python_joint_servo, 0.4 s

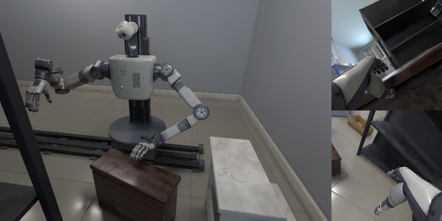R joints -21 63 52 132 74 -93 19, 375 -433 584, 0 0 -100, 100 0 0, 96, tips 15 -12 123, 21 106 124, 4 106 125, -13 107 122, -28 104 102. L joints 31 45 -95 104 -84 -60 127, 461 82 316, 77 -36 -53, -48 23 -85, 60, tips 15 -8 124, 21 -84 125, 4 -84 125, -13 -84 122, -27 -87 109. Torso joints 218. Base. Camera 1242 286 983, -91 -5 -42, -6 100 2
right.servo_j([-0.360, 1.100, 0.914, 2.302, 1.294, -1.631, 0.333])
right.gripper.move(0.096)
right.move_thumb(0.015, -0.012, 0.123)
right.move_index(0.021, 0.106, 0.124)
right.move_middle(0.004, 0.106, 0.125)
right.move_ring(-0.013, 0.107, 0.122)
right.move_little(-0.028, 0.104, 0.102)
left.servo_j([0.546, 0.793, -1.664, 1.823, -1.461, -1.054, 2.223])
left.gripper.move(0.060)
left.move_thumb(0.015, -0.008, 0.124)
left.move_index(0.021, -0.084, 0.125)
left.move_middle(0.004, -0.084, 0.125)
left.move_ring(-0.013, -0.084, 0.122)
left.move_little(-0.027, -0.087, 0.109)
torso.move(0.218)
base.move(0.000, 0.000, 0.000)

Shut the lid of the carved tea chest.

right.servo_j([-0.360, 1.099, 0.915, 2.303, 1.294, -1.631, 0.333])
left.servo_j([0.540, 0.785, -1.666, 1.802, -1.479, -1.062, 2.238])
left.gripper.move(0.045)
left.move_thumb(0.016, -0.018, 0.125)
